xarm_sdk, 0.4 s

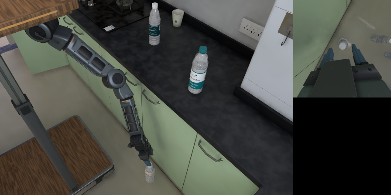R 529 -471 313, 21 -22 -95, -75 -66 -1, 60. Camera 100 -1005 1643, 41 53 -74, 79 -62 -1
arm.set_servo_cartesian([529.2, -470.8, 313.3, -179.4, -17.4, -48.5])
arm.set_gripper_position(543)

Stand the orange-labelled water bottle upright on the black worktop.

arm.set_servo_cartesian([528.0, -465.7, 298.6, -179.4, -17.5, -48.6])
